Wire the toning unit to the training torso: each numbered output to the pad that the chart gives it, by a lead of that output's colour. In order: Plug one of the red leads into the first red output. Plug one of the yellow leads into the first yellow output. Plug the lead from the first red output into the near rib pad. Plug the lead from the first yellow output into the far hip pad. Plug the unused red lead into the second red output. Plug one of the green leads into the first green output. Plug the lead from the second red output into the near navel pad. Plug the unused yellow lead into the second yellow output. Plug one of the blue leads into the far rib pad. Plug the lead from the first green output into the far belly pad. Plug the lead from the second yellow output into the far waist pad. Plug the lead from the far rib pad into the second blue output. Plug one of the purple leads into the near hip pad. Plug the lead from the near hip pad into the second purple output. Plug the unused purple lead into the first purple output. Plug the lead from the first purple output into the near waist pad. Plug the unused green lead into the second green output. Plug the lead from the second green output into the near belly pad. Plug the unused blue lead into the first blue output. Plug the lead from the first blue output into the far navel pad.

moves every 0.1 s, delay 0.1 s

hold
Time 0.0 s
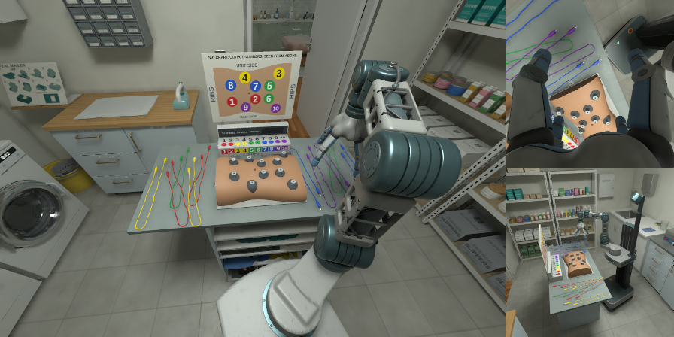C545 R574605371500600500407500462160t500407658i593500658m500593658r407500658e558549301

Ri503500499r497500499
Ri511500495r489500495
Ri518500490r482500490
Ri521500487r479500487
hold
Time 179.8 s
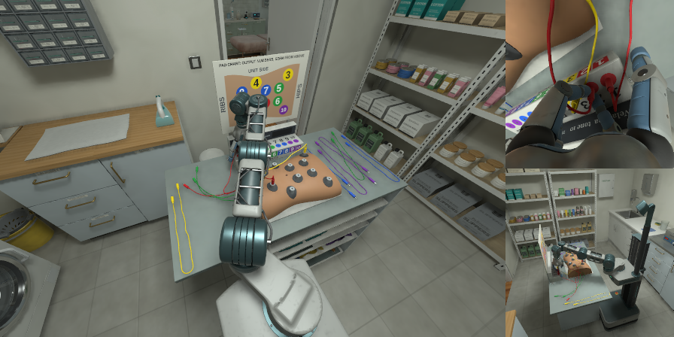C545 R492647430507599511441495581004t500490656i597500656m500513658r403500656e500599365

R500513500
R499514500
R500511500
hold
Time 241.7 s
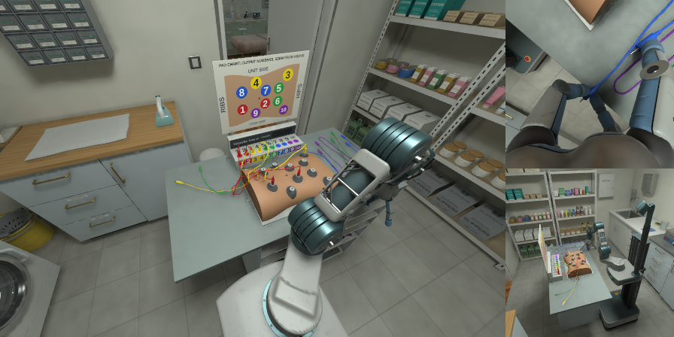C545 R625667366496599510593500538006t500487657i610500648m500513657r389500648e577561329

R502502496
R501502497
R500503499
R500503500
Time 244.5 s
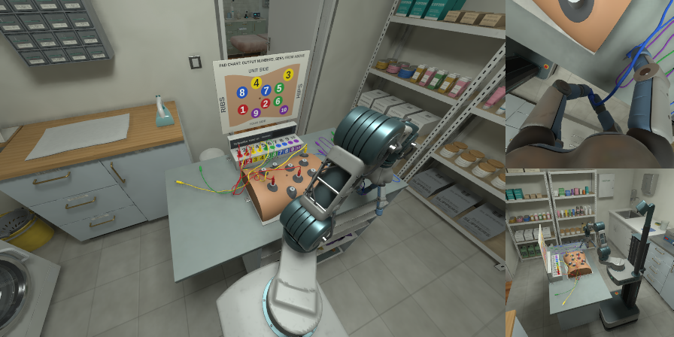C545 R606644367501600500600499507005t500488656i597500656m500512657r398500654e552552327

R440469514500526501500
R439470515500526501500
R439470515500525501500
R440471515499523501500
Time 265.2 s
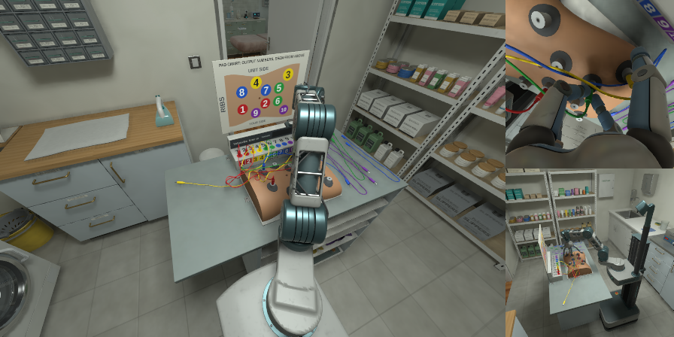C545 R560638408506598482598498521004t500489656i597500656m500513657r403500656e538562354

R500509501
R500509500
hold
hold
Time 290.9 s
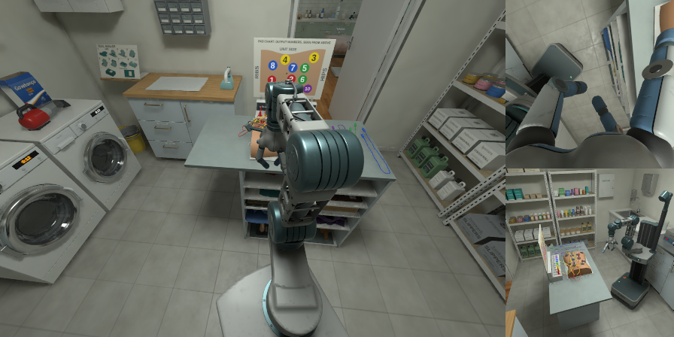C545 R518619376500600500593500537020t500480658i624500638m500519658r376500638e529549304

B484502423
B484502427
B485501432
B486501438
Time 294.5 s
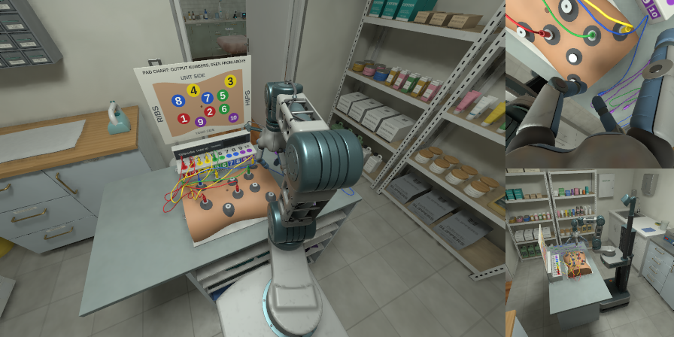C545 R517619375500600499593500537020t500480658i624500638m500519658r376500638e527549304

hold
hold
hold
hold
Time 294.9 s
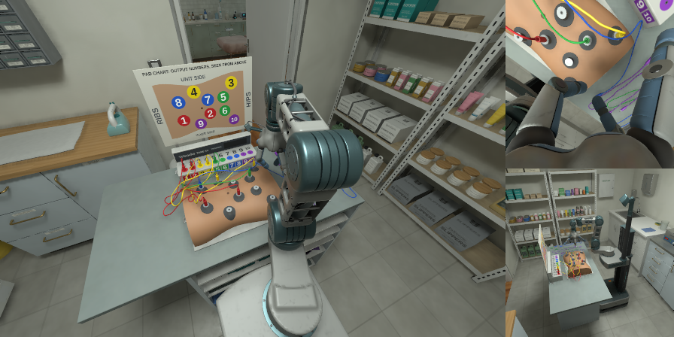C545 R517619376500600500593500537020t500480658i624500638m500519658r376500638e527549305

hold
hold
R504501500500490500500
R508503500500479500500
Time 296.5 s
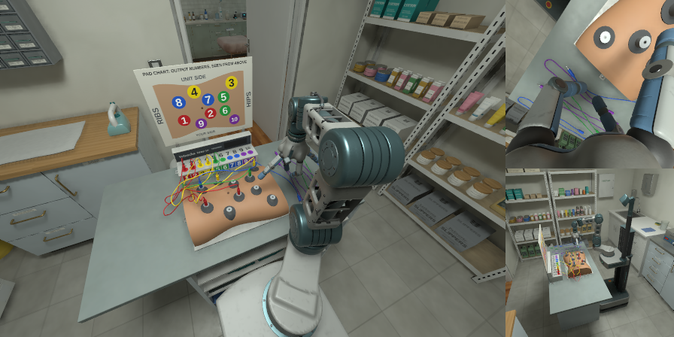C545 R538631376500600499451501587020t500480658i624500638m500519658r376500638e543549306

R515518500501462500500
R516519500500462500500
R516519500500461500500
R516519501500461500500
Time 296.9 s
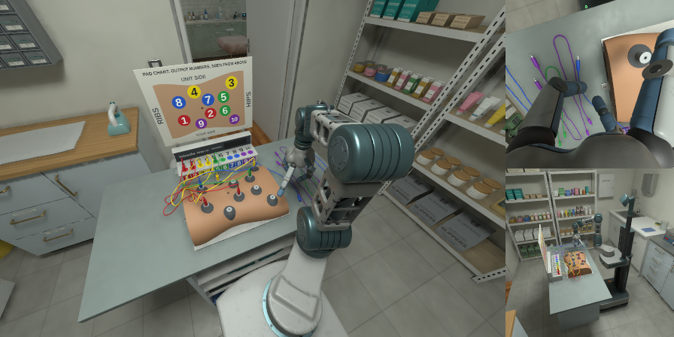C545 R544639376500600500411500546020t500480658i624500638m500519658r376500638e548549309

R515519500500462500500
R514518500501464500500
R512515500501470500500
R509511500500478499500
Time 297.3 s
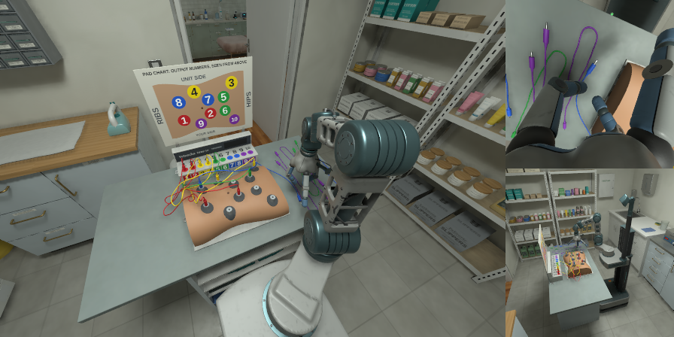C545 R551647376500600500400500496020t500480658i624500638m500519658r376500638e551549312

R504506500500488499500
hold
hold
hold
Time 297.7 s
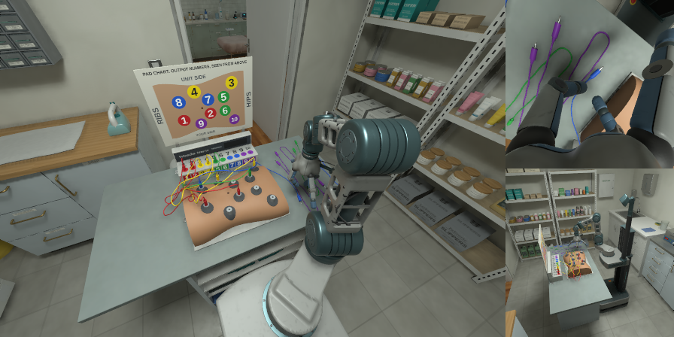C545 R552649376500600500401500485020t500480658i624500638m500519658r376500638e552549313

R501515495500501500500
R503530489500502501500
R503534488500502501500
R502530491500502500500
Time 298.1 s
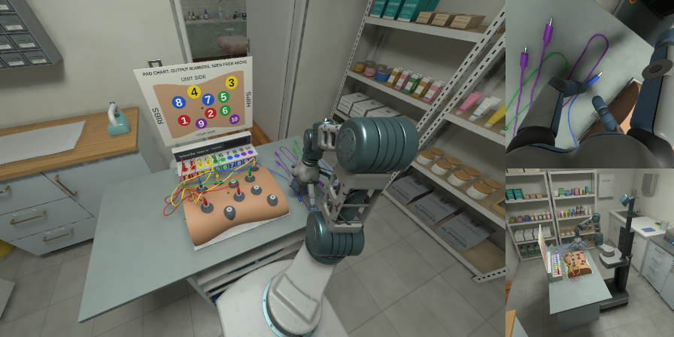C545 R552659373499600500401499487020t500480658i624500638m500519658r376500638e552550316

R500525495
R500520498
R501512499
hold
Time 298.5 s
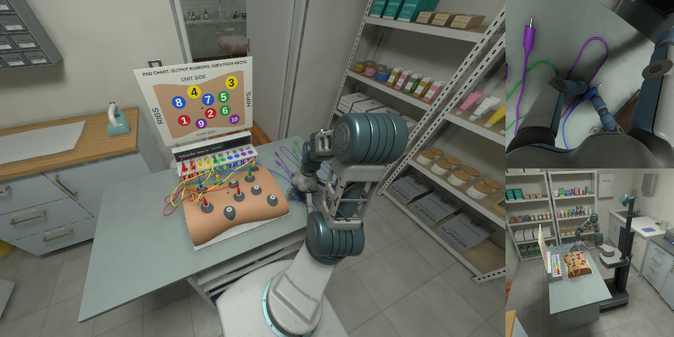C545 R553667372500600500401500488019t500481657i624500638m500519657r376500638e553551321

hold
R498502500500500500500t500505500m500495500
R497502500
R497502500t500505500m500495500
Rt500505500m500495500
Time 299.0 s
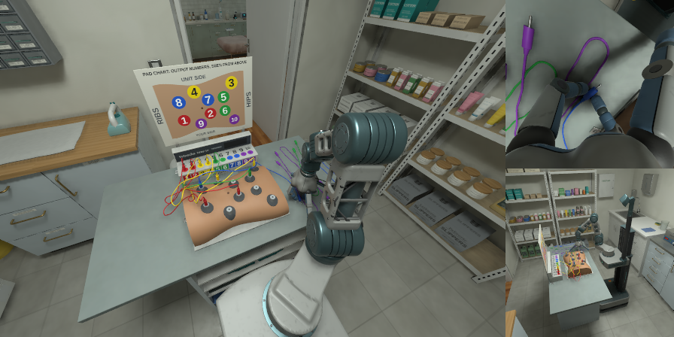C545 R552667372500600500401500488011t500485657i624500638m500515657r376500638e552550321

Rt500505500m500495500
Rt500501500m500499500
Rt500504498i497500503m500494497r503500503
Rt500505498i495500504m500493497r506500505
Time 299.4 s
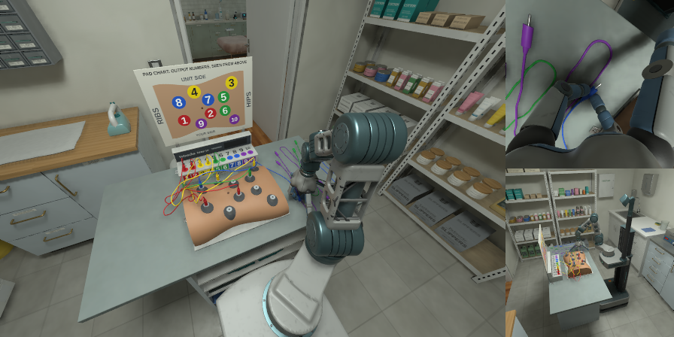C545 R552667372500600500401500488007t500487658i624500638m500513658r376500638e552550321

Ri495500505r507500506
R500498500i495500504r506500505
R500493500t500504498i494500505r507500505
R500484500i496500503
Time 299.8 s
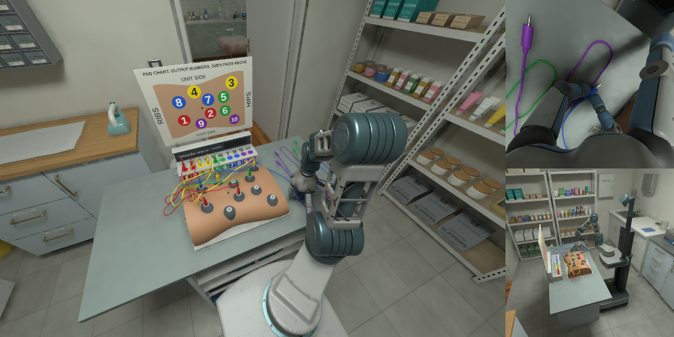C545 R552666371500600500401500488006t500488658i618500643m500513658r383500644e552550319

R500476499i497500502r504500503
R505471495502498500500
R512472489503496501500i497500502e510497464
R523487478505493501500e515498462
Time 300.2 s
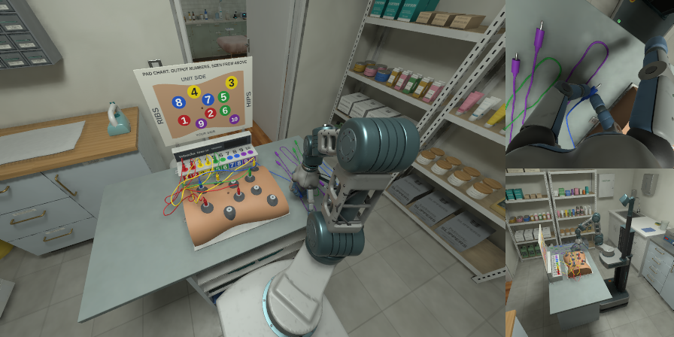C545 R554656370500600502401500486006t500488658i614500646m500513658r388500648e554549307

R532505471506489501500e519499464
R535515468505488502500e522500470
R535517469503489501500e523501477
R530517472501490501500e521501486
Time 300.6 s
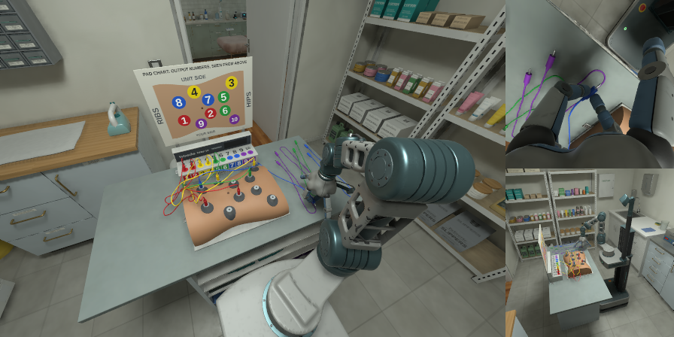C545 R567658358497600509404500471005t500488658i612500648m500513658r388500648e563549295

R523518477500492500500e517502493
R515517483500496500500e512502497
R508514487e508502499
R504509491e505501498
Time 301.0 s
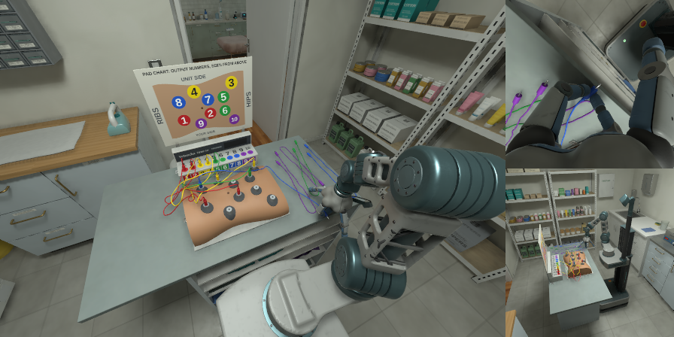C545 R575665349496599510407499462005t500488658i612500648m500513658r388500648e569549293

R502505493e503501497
R502502495e502500496
R502502495e502501497
R502503497e502501499
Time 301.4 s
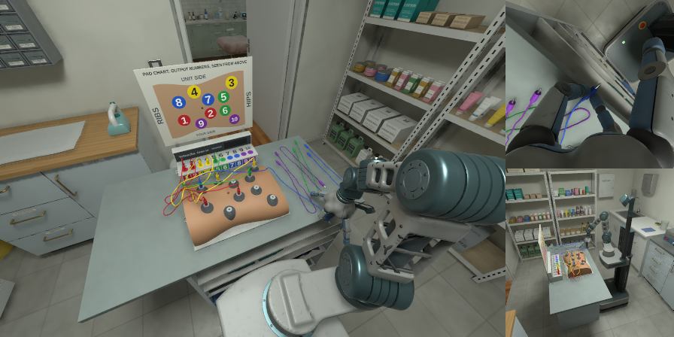C545 R577667347496599510407500462005t500488658i612500648m500513658r388500648e570550291

R501504499e502501501
R500504500
R500504501
R500505501
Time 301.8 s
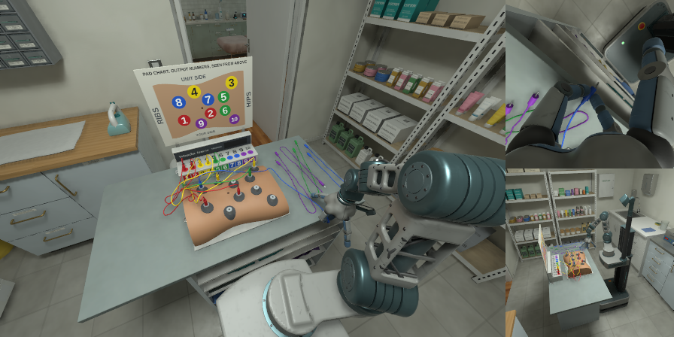C545 R577668346496599510407500462005t500488658i612500648m500513658r388500648e570550292

R499506501
R499505502e502503502
R499504503e503503501
R498502505
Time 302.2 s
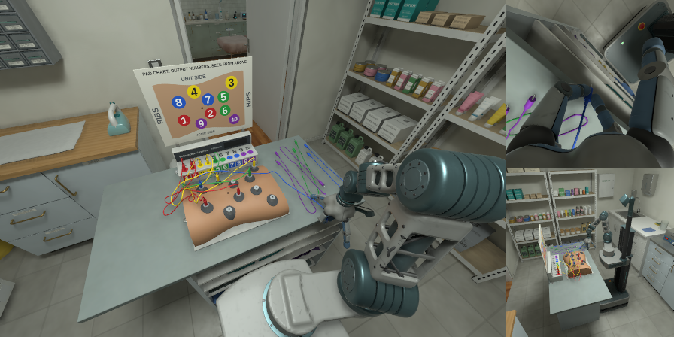C545 R577670346496599509407499462006t500488658i612500648m500513658r388500648e571551293

R497501508
R497500508
R497499507
hold
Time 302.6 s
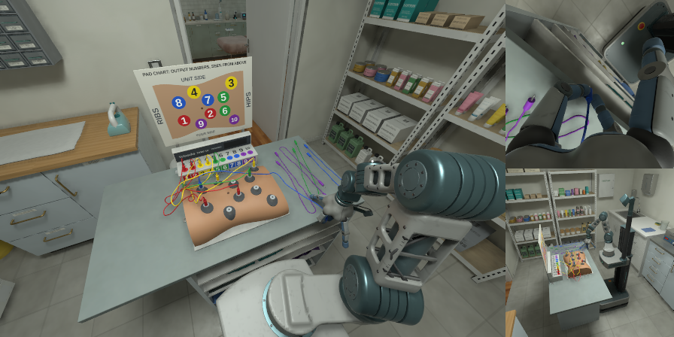C545 R576671347496600508407499463007t500488658i612500648m500514659r388500648e571552295

hold
Rt500509496m500486493
R498499505t500515492i498500502m500476486r502500501
R500495500501499500500t500521487i494500504m500469478r505500503
R502488494500499499500m500469478r507500504
R501473495496500498500i497500502r507500504
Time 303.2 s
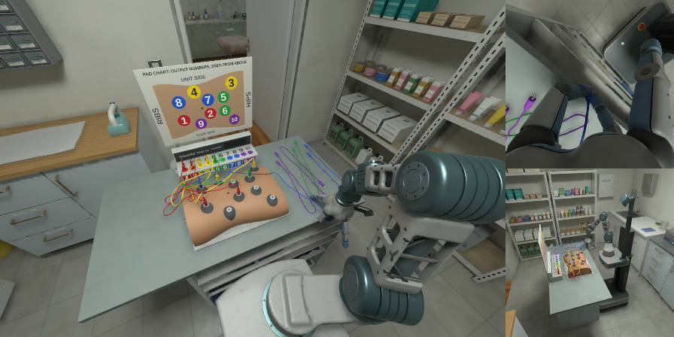C545 R577669345496600509408500462004t500489657i608500651m500512658r392500650e571551291

R497461500492500497500t500517490i496500502m500472482r508500504
R479460517493500497500t500518489i496500502m500471480r508500504
R462465532t500519488m500469479
R452470540498502500500i496500502
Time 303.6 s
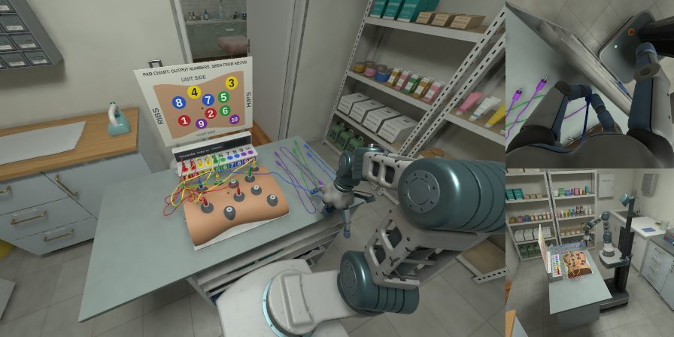C545 R569653351500600501408500462004t500489657i603500653m500512658r401500655e567549289

R451472541499505500500i496500502
R451473542499511500500
R450473542500518500500i496500502
R450473542500527501500
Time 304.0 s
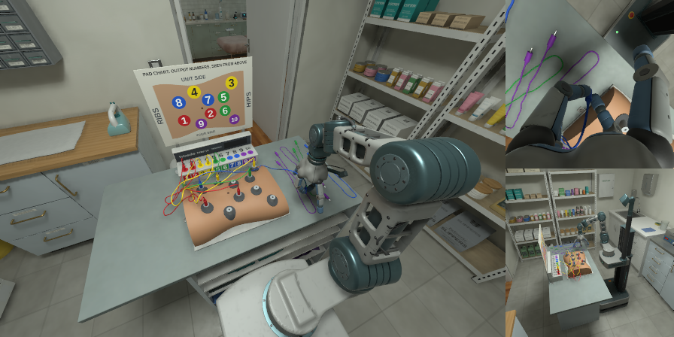C545 R548641369500600500403500477004t500489657i600500655m500512658r402500655e561550303

R451472541500533501500e481507537
R451473541500535500500
R451474540500536500500
R450476542501537500500
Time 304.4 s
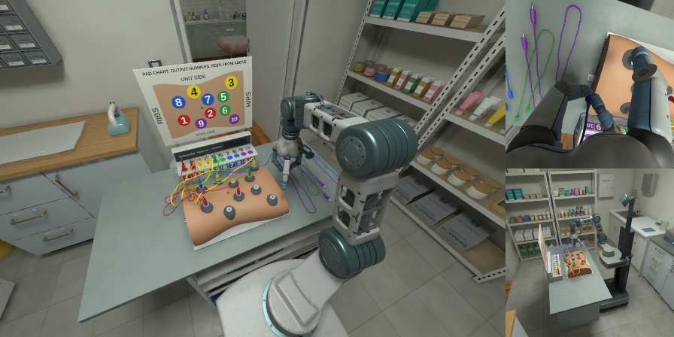C545 R527629386500600500404500528004t500489657i598500656m500512658r402500655e551552320

R449479543501537500500
R448485544501538500500
R447493544500538500500
R448504544501538501500
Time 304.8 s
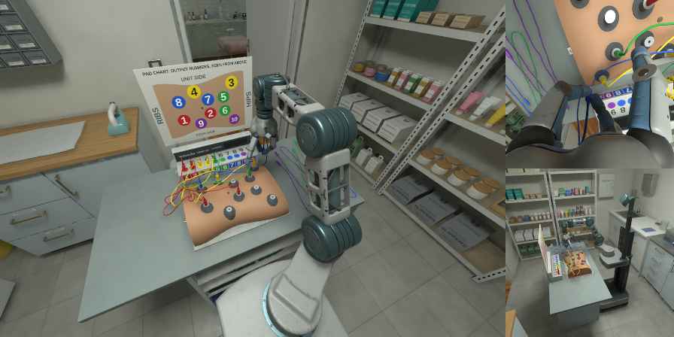C545 R505622405501600499434501575004t500489657i598500656m500512658r402500655e534558339

R449514544501538500500
R452521542501537500500
R455527538501533500500e460538538
R470530527501523501500e477534527
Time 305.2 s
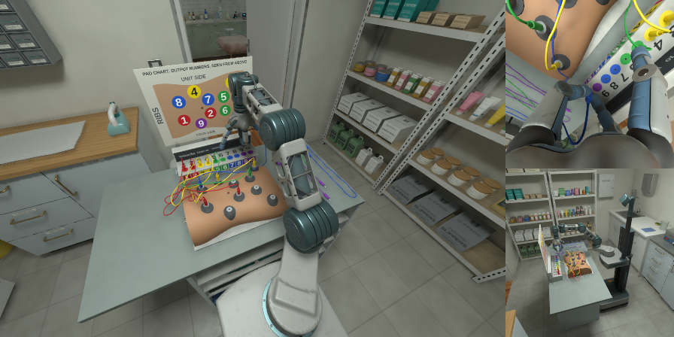C545 R484630422501600499481501598004t500489657i598500656m500512658r402500655e515572358

R484531516501513500500e487524514
R491524508503505497500e476501499
R494518502504501493500
R498513497504500490500
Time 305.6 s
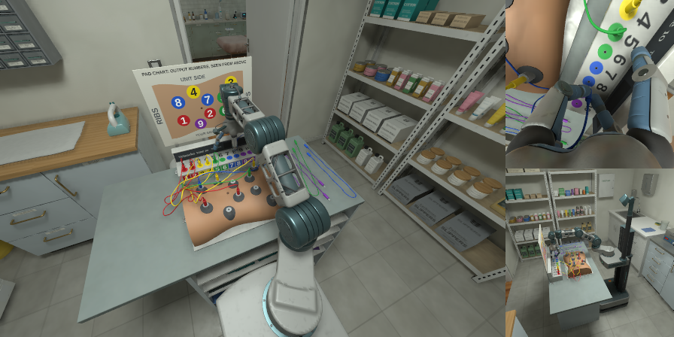C545 R478640426505600501493499600004t500489657i598500656m500512658r402500655e504575360

R501507497
R502502498501499497500
R504500499t500516491i499500500m500475484r501500501
Rt500510495i498500500m500483491r502500501
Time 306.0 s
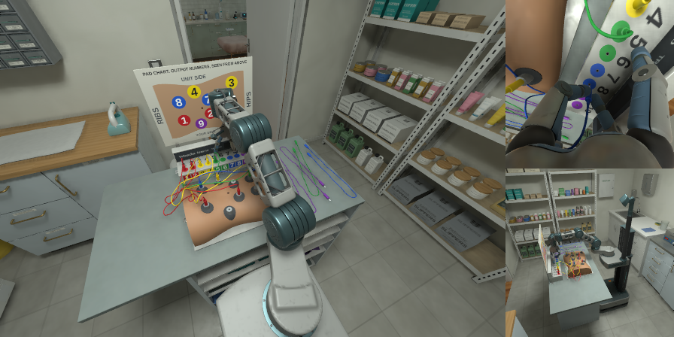C545 R478642426510599503492497600004t500489657i597500656m500513658r402500656e498573359

Rt500509495i499500500m500484491
hold
Ri501500500m500484491r499500500
R500502500501500500500
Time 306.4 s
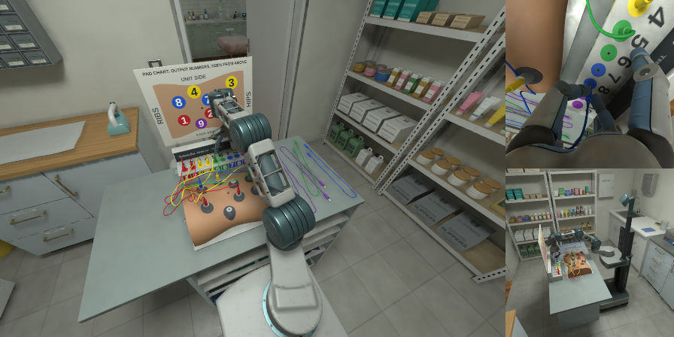C545 R479642426511599503492497600005t500489657i596500656m500513658r404500656e498573359

R500504500503500500500
R500505499504500500500
R500504499
R500504499501499500500
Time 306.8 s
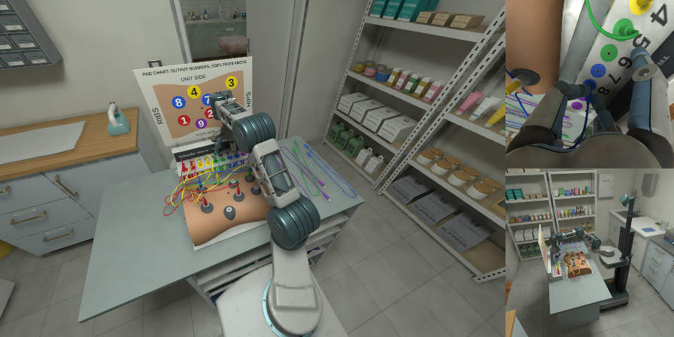C545 R478644426511599508492493599005t500489657i597500656m500513658r402500656e501572357

R500504500
R500502500
hold
hold
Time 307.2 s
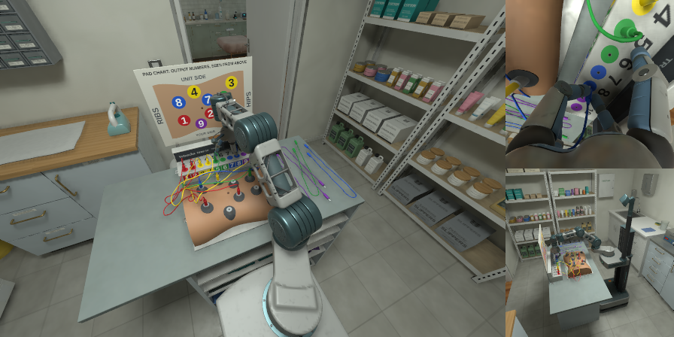C545 R479645426511599508491493599005t500489657i597500656m500513658r402500656e501572357

hold
R500501500
R500502501500501501500
hold
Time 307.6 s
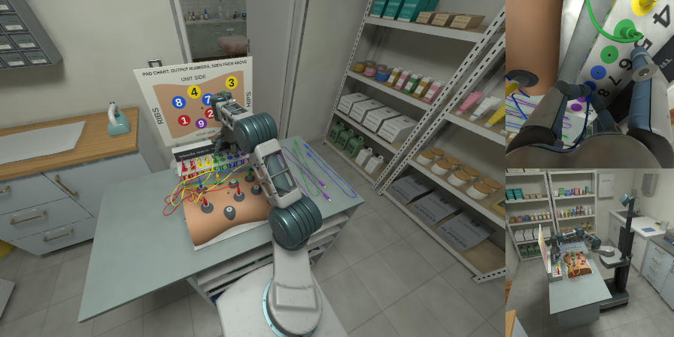C545 R478645426510599508492493599005t500489657i597500656m500513658r402500656e502572357

Rt500512494m500481489
Rt500514493m500478487
Rt500515492m500475485
R501502500t500519488i501500500m500470479r500500499
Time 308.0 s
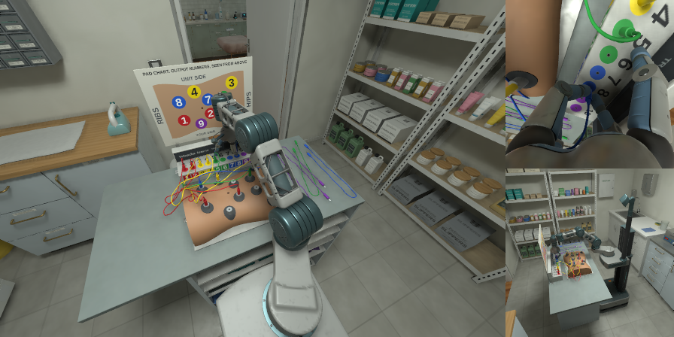C545 R478645426510599508492493599004t500489657i597500656m500513658r402500656e502572357

R501503500t500523485m500464473
R501505500t500523484
R502507500m500464473
R502508500t500523485
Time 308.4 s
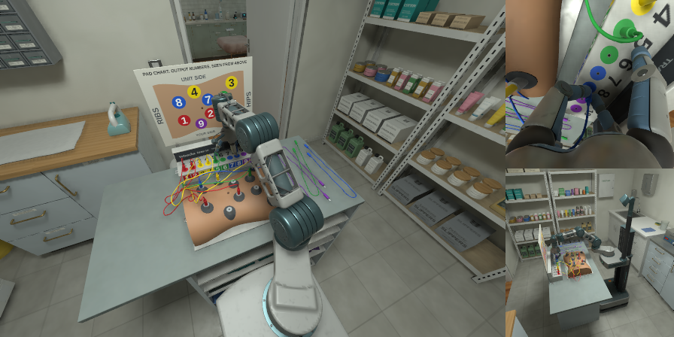C545 R479646426510599508492493599003t500490656i598500656m500513658r403500655e503572357

R501508501
R501509500
R501510500
R502511500
